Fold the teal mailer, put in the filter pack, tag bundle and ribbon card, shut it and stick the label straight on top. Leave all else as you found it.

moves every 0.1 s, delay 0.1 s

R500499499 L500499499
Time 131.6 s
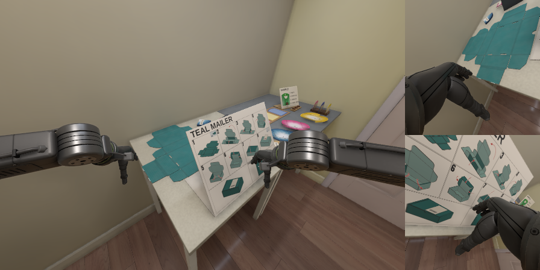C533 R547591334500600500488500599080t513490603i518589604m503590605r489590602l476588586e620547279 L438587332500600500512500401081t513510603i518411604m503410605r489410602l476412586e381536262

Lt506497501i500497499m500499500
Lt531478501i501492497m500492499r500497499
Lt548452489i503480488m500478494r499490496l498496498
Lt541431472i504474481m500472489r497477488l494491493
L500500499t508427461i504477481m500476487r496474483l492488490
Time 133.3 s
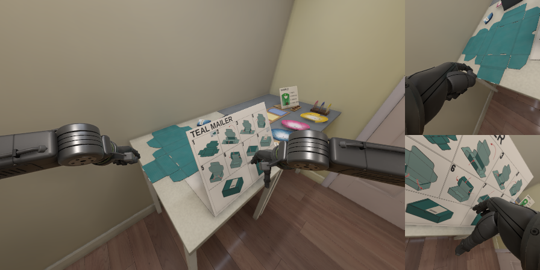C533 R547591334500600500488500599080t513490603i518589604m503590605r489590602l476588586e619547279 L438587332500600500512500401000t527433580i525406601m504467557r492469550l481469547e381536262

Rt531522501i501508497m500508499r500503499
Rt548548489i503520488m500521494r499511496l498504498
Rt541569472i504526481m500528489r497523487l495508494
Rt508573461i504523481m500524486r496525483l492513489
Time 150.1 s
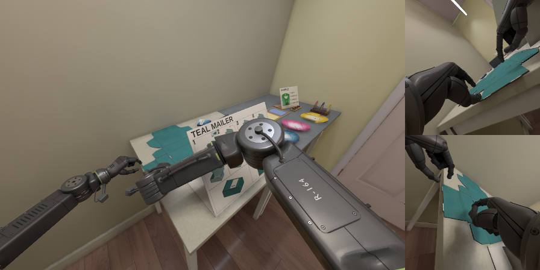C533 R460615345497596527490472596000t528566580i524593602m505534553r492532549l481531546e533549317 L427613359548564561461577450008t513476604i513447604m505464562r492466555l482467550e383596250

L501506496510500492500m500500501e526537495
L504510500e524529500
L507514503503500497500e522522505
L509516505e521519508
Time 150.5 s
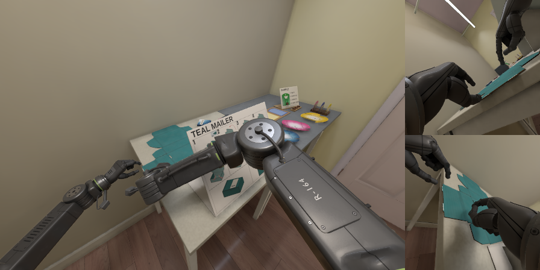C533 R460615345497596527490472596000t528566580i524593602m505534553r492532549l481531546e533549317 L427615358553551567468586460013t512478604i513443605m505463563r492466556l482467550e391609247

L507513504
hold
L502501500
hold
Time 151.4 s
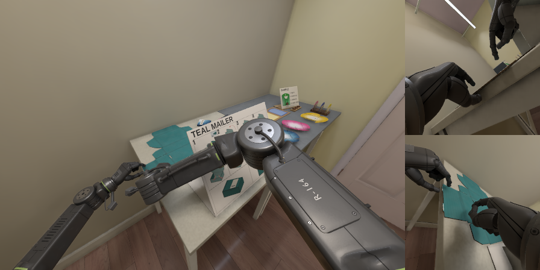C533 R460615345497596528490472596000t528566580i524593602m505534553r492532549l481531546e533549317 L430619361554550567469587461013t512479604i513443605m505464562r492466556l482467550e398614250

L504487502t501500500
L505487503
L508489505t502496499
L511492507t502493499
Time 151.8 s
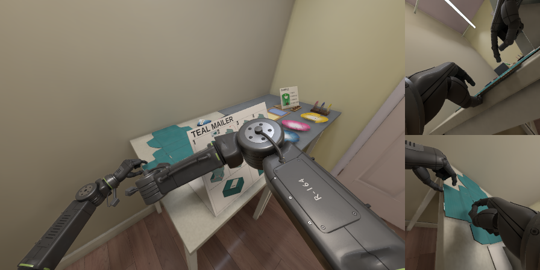C533 R460615345497596528490472596000t528566580i524593602m505534553r492532549l481531546e533549317 L432616362554550567469586461019t511485605i513443605m505464562r492466556l482467550e399614251

L510494506501500500500t502489499
Lt503484499
Lt504479498
Lt504476497
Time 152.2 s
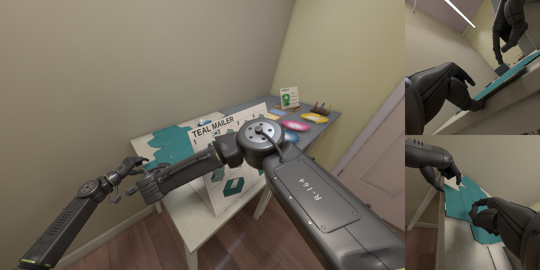C533 R460615345498596528490472596000t528566580i524593602m505534553r492532549l481531546e534549318 L434614364553551567468586460028t510493605i513443605m505464562r492466556l482467550e399613253

Lt505473497
Lt505470496
Lt506468495
Lt506466494
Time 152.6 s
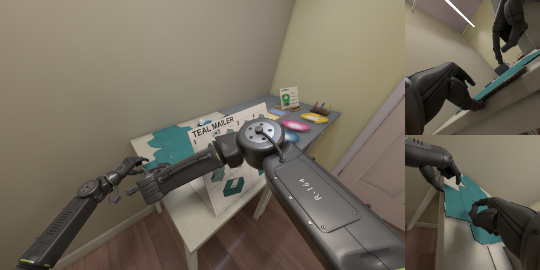C533 R460615345498596528490472596000t528566580i524593602m505534553r492532549l481531546e534549318 L434615364553552567468586460026t511492605i513443605m505464562r492466556l482467550e398613253

Lt506464492
Lt506463491
Lt506463491
Lt506462490
Lt506461489
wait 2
L506498502
L503500500t507461488
L500502497
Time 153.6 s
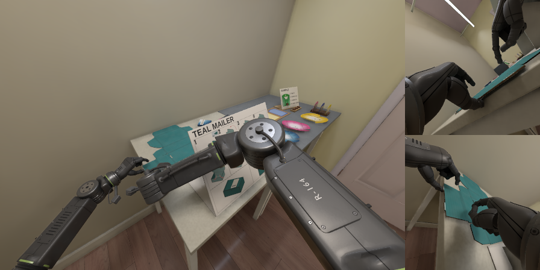C533 R460615345498596528490472596000t528566580i524593602m505534553r492532549l481531546e535549318 L433615363553552567467585459024t511489605i513443605m505464562r492466556l482467550e398613253

L498502496
L499499496
L502495498
L502493500t504486493
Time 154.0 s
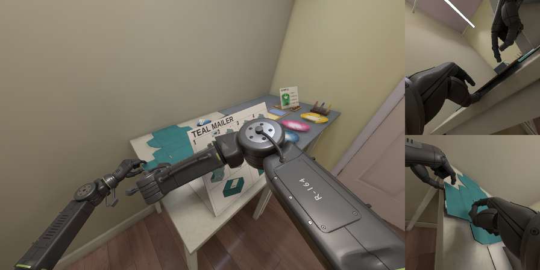C533 R460615345497596528490472596000t528566580i524593602m505534553r492532549l481531546e534549317 L432616362554551567468586460001t514466601i513443605m505464562r492466556l482467550e398614251

L500493499t499506503
L500494500t498511505
L502495500t497514506i500502500
L504496501t497515505
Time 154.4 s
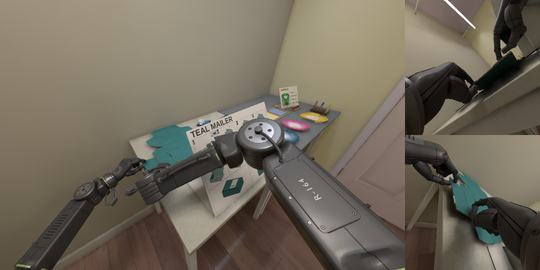C533 R460615345497596527490472596000t528566580i524593602m505534553r492532549l481531546e533549317 L431614362554550568469587461000t516462599i512442605m505464562r492466556l482467550e398614251

Lt498513503
Lt498510502
Lt499504501
hold
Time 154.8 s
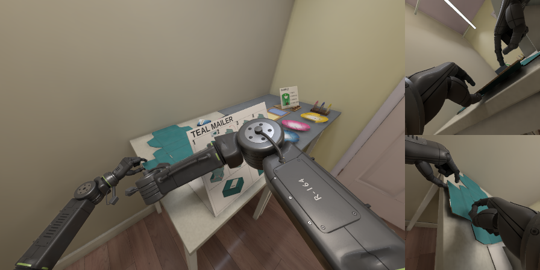C533 R460615345497596528490472596000t528566580i524593602m505534553r492532549l481531546e533549317 L432614362554550568469587461013t513478604i513442605m505464562r492466556l482467550e398614251

hold
L503499501
L505499503
L507500504
L508500505
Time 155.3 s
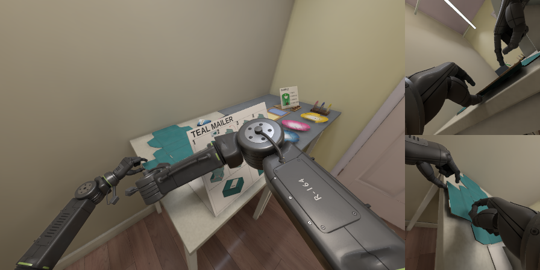C533 R460615345497596528490472596000t528566580i524593602m505534553r492532549l481531546e533549317 L433614363554550568469587461014t512480605i513443605m505464562r492466556l482467550e398614252

hold
L504499502
hold
hold
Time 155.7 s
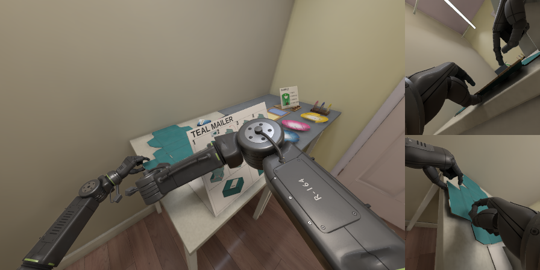C533 R460615345497596528490472596000t528566580i524593602m505534553r492532549l481531546e533549317 L434614364554550568469587461014t512480605i513443605m505464562r492466556l482467550e399614253

L501499499
Lt500496500i500502500
Lt500493500i500505500
L501500499t500493499
L501501499t500493499i500505500
Lt500494500i500505500
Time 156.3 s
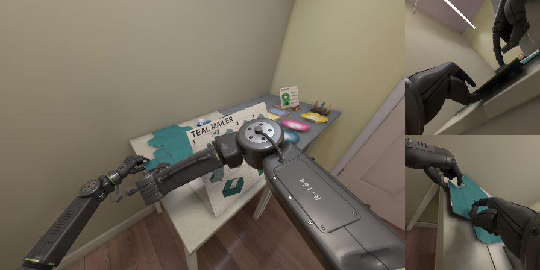C533 R460615345497596528490472596000t528566580i524593602m505534553r492532549l481531546e533549317 L434614364554550568469587461007t512475605i513446605m505464562r492466556l482467550e399614253

L500501499i500505500
Lt501496500i501506500
L500501498t500494500i501506500
Lt500494500i501506500
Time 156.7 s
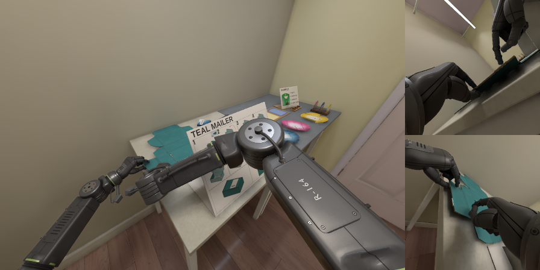C533 R460615345497596528490472596000t528566580i524593602m505534553r492532549l481531546e533549317 L434615364554550568469587461000t513469605i513452606m505464562r492466556l482467550e400614253

Lt500496499
Lt501489495i502513495m500500498r500500498l500500498
Lt503480490i504519490m500500497
L501500499t503476488i504520489r500500497l501500498
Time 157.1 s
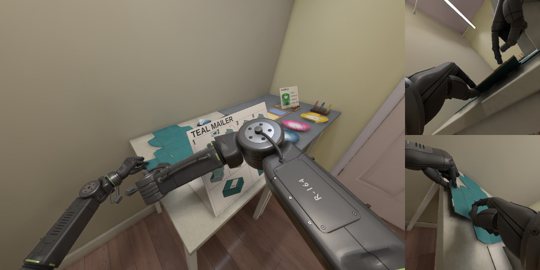C533 R460615345497596528490472596000t528566580i524593602m505534553r492532549l481531546e533549317 L434615364554550568469587461000t512468605i514456606m505464562r492466555l482467550e400615253

Lt503475489m500500497l501499498
Li504521489r500500498
L497499496m500500497r500500498l500500498e495496499
L491499492
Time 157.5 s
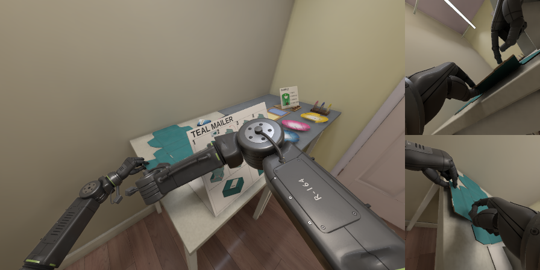C533 R460615345497596528490472596000t528566580i524593602m505534553r492532549l481531546e533549317 L434615364554550568469587461000t513466604i514456605m505464558r492466552l482466547e400615253

L481499484i504523489m500500497r500500498l500500498
L473499478
L468500474m500500498r500500498l500499498e493501477
L466501472
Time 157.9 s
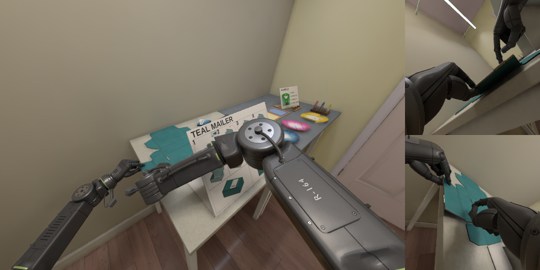C533 R460615345497596527490472596000t528566580i524593602m505534553r492532549l481531546e533549317 L429615360554550568469587461000t513466604i514456606m506464555r492466550l482466545e397614249

L466501472
L466502472m500499499r500499498l500499499
L466501472e496500480
L466501472e497500481
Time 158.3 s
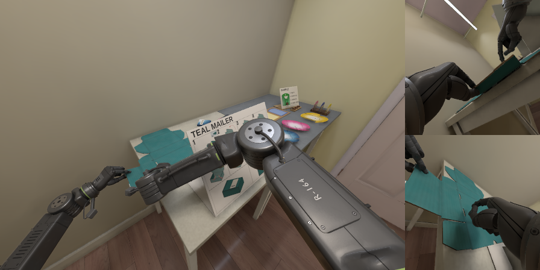C533 R460615345497596527490472596000t528566580i524593602m505534553r492532549l481531546e533549317 L417616350554550568469587461000t513466604i514456606m506463554r492466548l482465544e394613240

L470501475
L475501479r499499500
L484501486
hold
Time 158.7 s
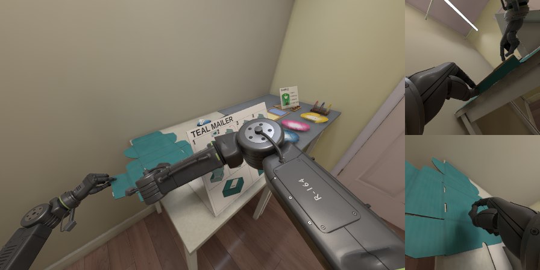C533 R460615345497596528490472596000t528566580i524593602m505534553r492532549l481531546e533549317 L406617341554550568469587461000t513466604i514456606m505463553r491465547l482465543e393613233

hold
hold
R503512497500501500500 L499503498
R505524496500502500500 L498507496
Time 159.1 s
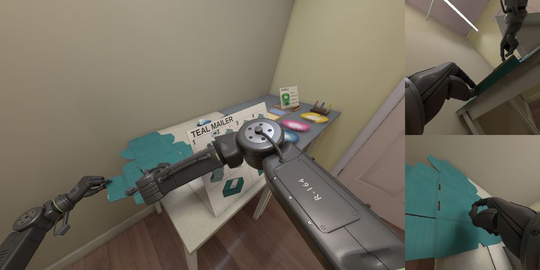C533 R460615345497596528490472596000t528566580i524593602m505534553r492532549l481531546e533549317 L404617340554550568469587461000t513466604i514456606m505463553r491465547l482465543e393613233

R505527496 L498507496
R503520497
R502514498
R501511499
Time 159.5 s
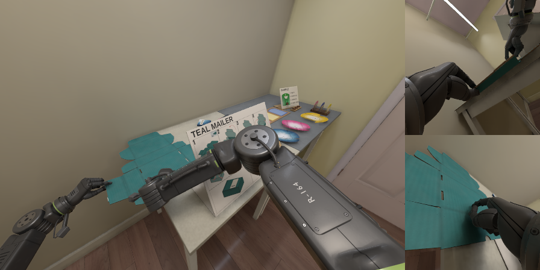C533 R461622344498596527492472596000t528566580i524593602m505534553r492532549l481531546e532554318 L403619339554549568469587461000t513466604i514456606m505463553r491465547l482465543e394614232

R501509499i500499500
Ri499496501 L500500500
R501505501499500500500i499495502
R501504501i500495502
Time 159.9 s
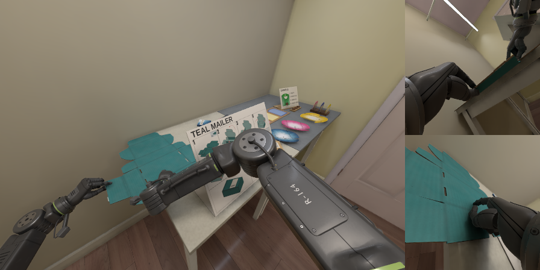C533 R461625344497596529492471595000t528566580i525598599m505534553r492532549l481531546e532556318 L403619340554549568469587462000t512466604i514456606m505463553r491465547l482465543e394614233

hold
Ri500494503 Lt503482493i503518492
Ri499493503 Lt501494498i501506498
Ri499492504 Lt500501500i500499500
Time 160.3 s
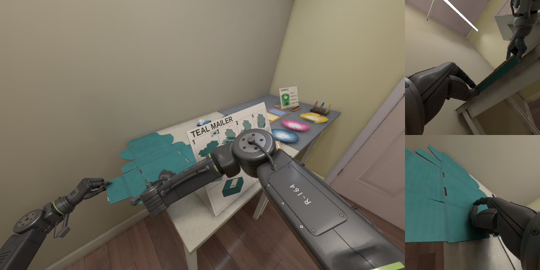C533 R461625344497595530492470595000t528566580i525598599m505534553r492532549l481531546e532556318 L403619340554549568469587462000t513467605i514455606m505463553r491465547l482465543e394614233

Lt500501500i500499500
Ri500491504 Lt500501500i500499500
Ri500489504 Lt500501500i500498500
Ri500488504 Lt500505499i499494499m500500501r500500501l500501501
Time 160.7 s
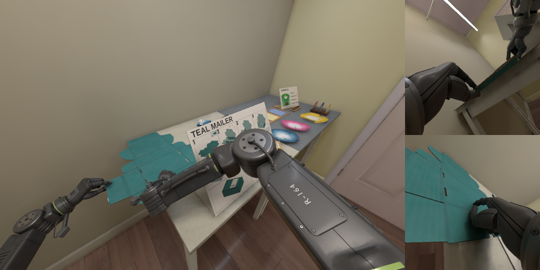C533 R461624345497595530492470595000t528566580i524597600m505534553r492532549l481531546e532556318 L403619340554550568469587461000t513469605i514453606m506463553r491465547l482465543e394614233

Ri499488505 Lt500510499i499488499m500500502r500501504l500500502
Ri499488504 Li499491499m500501506r500501503l500501503
Ri499487505 Lt500504500i499496500m500500504r500501505l501503503
Ri499486505 L500500499m500500502l501502504
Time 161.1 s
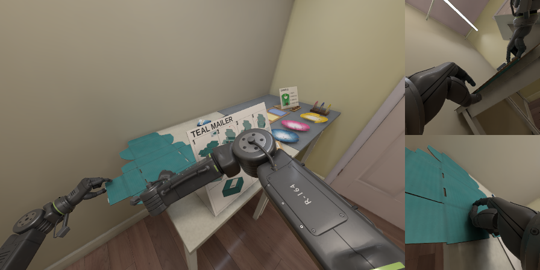C533 R461624345497595530492469595000t528566580i525596601m505534553r492532549l481531546e532556318 L403619340554550568469587461012t513478604i513443605m506463557r491466551l481466546e394614233

Ri499485505 L496500496t500499500m500500502r500500504
Ri499486505 L490501493t500499500i500501500m500499503r500500502l500500502e504504498
Ri499485505 L486501491m500500502
L484502493m500500502l500500501
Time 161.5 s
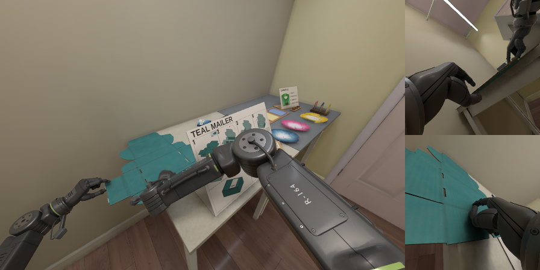C533 R461624345497595530492469595000t528566580i525595601m505534553r492532549l481531546e532556318 L401619338554550568469587461012t513478604i513444605m506463560r491466555l482467549e394614233

L476503507
L468505524499500501500
L468508536496499503500m500500501
Ri498484504 L475510540491498507500
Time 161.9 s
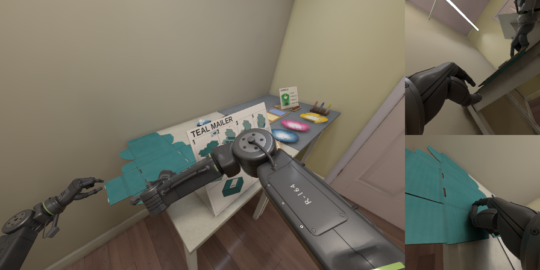C533 R461624345497595531492469595000t528566580i525595601m505534553r492532549l481531546e532556318 L392621341554550568468587461011t513477604i513444605m506463561r491466555l482467550e394613238

L484513539487496510500
Ri498483504 L489515538484495513500
Ri498482504 L491516537483494514500
L492515535484495513500
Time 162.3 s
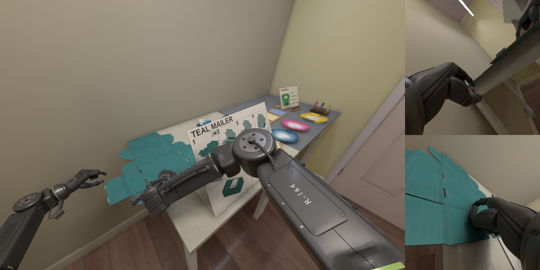C533 R461624345497595531492469595000t528566580i524594601m505534553r492532549l481531546e532556318 L386626354546565561462576448011t513477604i513444605m506463562r491466555l482467550e392607253

L494510524488496510500
Ri498482504
L499501503
Ri498483505
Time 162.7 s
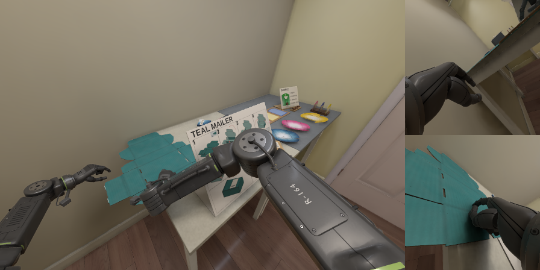C533 R461624345497595531492469595000t528566580i524594601m505534553r492532549l481531546e532556318 L383630361537576553457564437011t513477604i513444605m506463562r491466555l482467550e392602262

L501499500
hold
Ri498481505
Ri498480505 Lt503498500i500497501m499500501
Lt523487498i499479500m499500512r500501506l501500501
Ri498479505 Lt539472487i502457493m497476539r499495527l500501511
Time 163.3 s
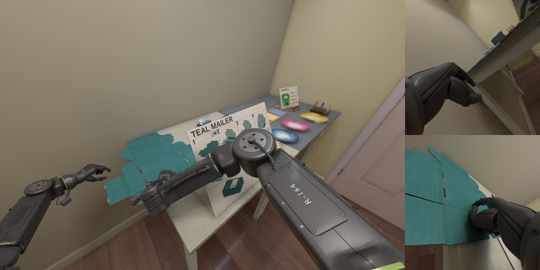C533 R461624345497595531492469595000t528566580i524594601m505534553r492532549l481531546e532556318 L383630361536577553457564437011t513477604i513443606m505463562r491466555l482467550e392602262

Lt538458474i505449482m497431537r496461544l493482534
Lt516453464i509461479m498415511r489418523l485446531
Ri498479505 Lt496462470i508478483m501437487r494425502l482435510
Lt490477481m502475485r500456485l489452490
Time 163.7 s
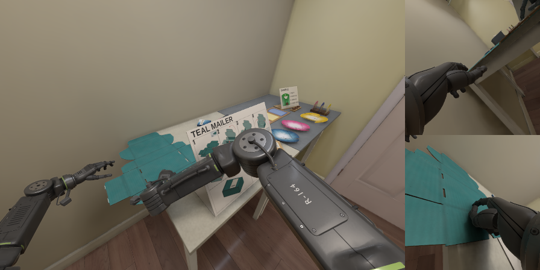C533 R461624345497595531492469595000t528566580i524593601m505534553r492532549l481531546e532556318 L383630361536577553457564437028t559436581i517390591m502401605r485427602l476448585e392602262

Ri498479505 Lt496492492i502498498m501495496r502489493l498484492
Lt497502504i502505505m500521512r502505504l500496497
Ri497478505 Lt494510512i502516514m500567510r504545514l503518509
Lt486515515i502520515m501585476r506578491l511552504
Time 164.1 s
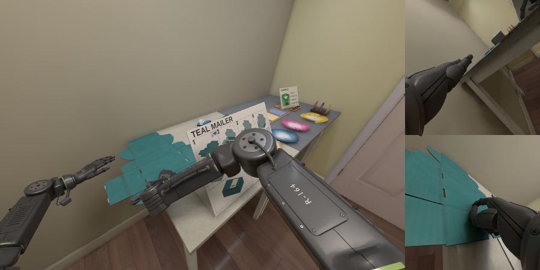C533 R461624345497595531492469595000t528566580i525593601m505534553r492532549l481531546e532556318 L383630361536577553457564437020t550415563i523383585m503382596r485386589l466403578e392602262

Lt481515512i501516510m501561452r506570458l515563477
Lt485510505i500510505m501523458r503536452l510543460
Lt491505501i500507503r501507472
Lt496502500m500500494l503501488
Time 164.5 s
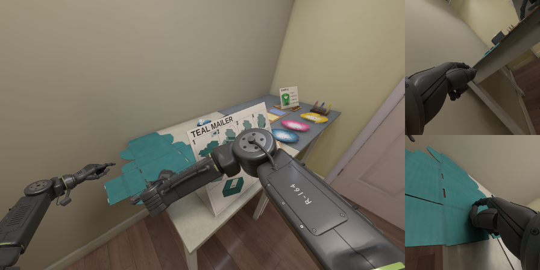C533 R461624345497595531492469595000t528566580i524593602m505534553r492532549l481531546e532556318 L383630361536577553457564437000t530432579i524404600m505467559r492469557l480469554e392602262

Ri498478505 Lt499502501m500499496r500499495l501499496
L506506505501500500500t500502500m500499497l500499497
L514517513502499499500t500501500r500500498l500499498
Ri497477505 L522523521503499498500m500500499r500500499
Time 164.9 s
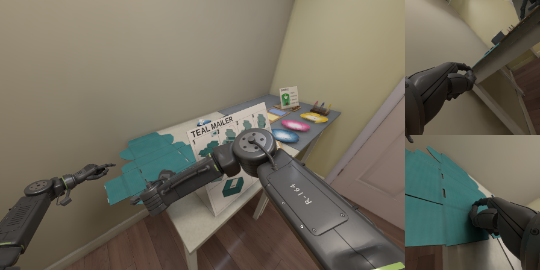C533 R461624345497595531492469595000t528566580i524593602m505534553r492532549l481531546e532556318 L384630362536576553457564437000t528434580i524408602m505466555r492468550l482469547e392602262

L527520524
L528512525
L529506524
L524497520500500500500
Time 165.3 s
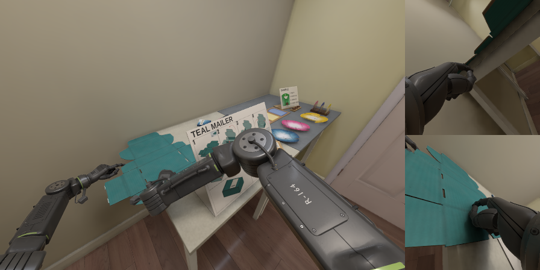C533 R461624345497595531492469595000t528566580i524593602m505534553r492532549l481531546e532556318 L391637369537574556458567438000t527434579i524408602m505466554r492468549l482468546e399604270

L515486514500501500500
L507476506500502500500e493492501
L503469502499503502500
L505465498497503503500
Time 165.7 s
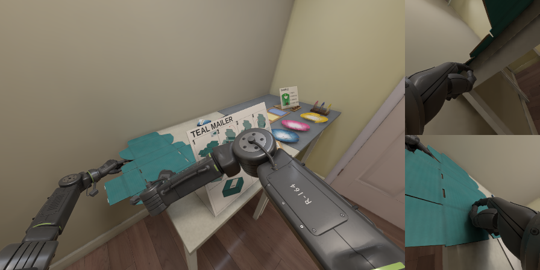C533 R461624345497595531492469595000t528566580i524593602m505534553r492532549l481531546e532556318 L397634375538574555458567439000t527434579i525408602m505466554r492468549l482468546e401603274

L508462496495504504500
L511460492494504504500i499497499
L514458489493505505500
L517459484493506505500i500496499
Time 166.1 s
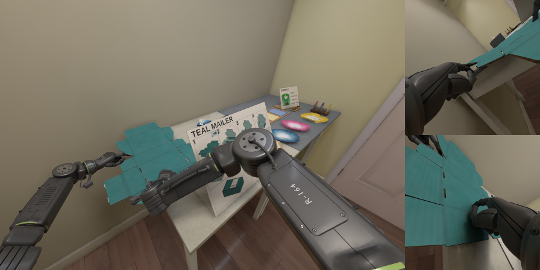C533 R461623345496595531492469595000t528566580i523593602m505534553r492532549l481531546e532556318 L399622374537578550453562438000t527434579i524410603m505466554r492468549l482468546e395599270

Ri499476505 L519462479493507505500
L522468475493509505500i502496498
L524473473494510506500i503494497
L521480477495509505500
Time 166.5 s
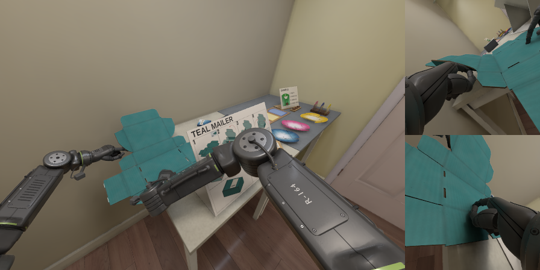C533 R461623345496595532492468594000t528566580i524593602m505534553r492532549l481531546e532556318 L405609368535584541445554436000t527434579i521411603m505466554r492468549l482468546e388594265

L514489485i504493497
Li504492497
Ri498476504 L503499498500502500500i505493497
Li505494498
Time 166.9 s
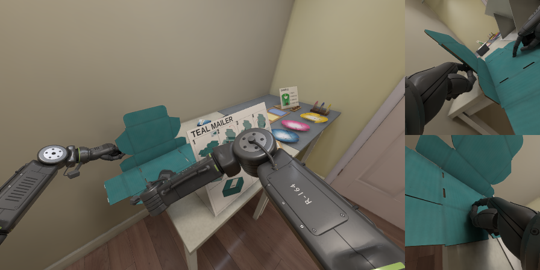C533 R461624345496595531492469595000t528566580i525593602m505534553r492532549l481531546e532556318 L410605362534588534438548438000t527434579i522409602m505466554r492468549l482468546e385591262

Ri498477504 Li505495498
hold
Ri498477504 Li503498498
hold
